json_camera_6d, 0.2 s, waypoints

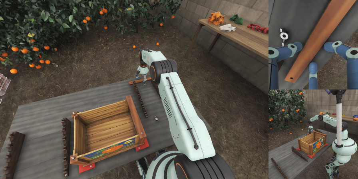R 75 -101 966, 0 62 78, -32 -74 59, 51, tips 0 -34 146, 29 17 146, -29 17 145. Base. Head -18 52. Camera 721, 0 -62 -79
{"arm": {"position": [0.075, -0.101, 0.966], "rotation": [-0.948, 0.252, -0.194, -0.318, -0.743, 0.589], "gripper": 0.051, "thumb": [0.000, -0.034, 0.146], "index": [0.029, 0.017, 0.146], "middle": [-0.029, 0.017, 0.145]}, "base": [0.000, 0.000, 0.000], "head": [-0.322, 0.905]}

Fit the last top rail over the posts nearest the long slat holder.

{"arm": {"position": [0.075, -0.097, 0.972], "rotation": [-0.945, 0.259, -0.200, -0.328, -0.741, 0.587], "gripper": 0.056, "thumb": [0.000, -0.036, 0.147], "index": [0.031, 0.018, 0.147], "middle": [-0.031, 0.018, 0.146]}, "base": [0.000, 0.000, 0.000], "head": [-0.321, 0.905]}
